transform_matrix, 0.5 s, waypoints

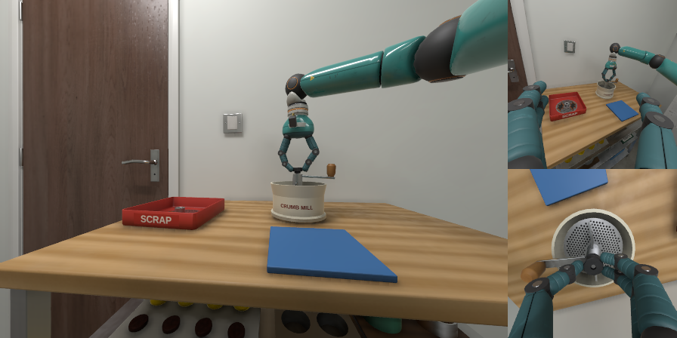R 576 -367 147, 0 0 -100, 73 69 0, 24, tips 0 -21 145, 12 19 146, -12 21 146. L 440 179 318, 48 -87 -7, -87 -49 8, 126, tips 0 75 145, 12 -74 147, -12 -74 147. Base. Head -25 0. Camera 178 -38 141, 91 -42 0, -42 -91 0
right matrix: -0.687 0.727 -0.003 0.576 0.727 0.687 -0.001 -0.367 0.001 -0.003 -1.000 0.147; gripper: 0.024; thumb: 0.000 -0.021 0.145; index: 0.012 0.019 0.146; middle: -0.012 0.021 0.146
left matrix: 0.106 -0.869 0.483 0.440 -0.019 -0.488 -0.873 0.179 0.994 0.084 -0.069 0.318; gripper: 0.126; thumb: 0.000 0.075 0.145; index: 0.012 -0.074 0.147; middle: -0.012 -0.074 0.147
base: 0.000 0.000 0.000
head: -0.436 0.001

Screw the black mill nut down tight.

right matrix: -0.999 -0.047 -0.001 0.578 -0.047 0.999 -0.002 -0.368 0.001 -0.002 -1.000 0.147; gripper: 0.029; thumb: 0.000 -0.023 0.145; index: 0.012 0.022 0.146; middle: -0.012 0.023 0.146
left matrix: 0.107 -0.869 0.483 0.440 -0.019 -0.488 -0.873 0.179 0.994 0.084 -0.069 0.318
head: -0.436 0.000
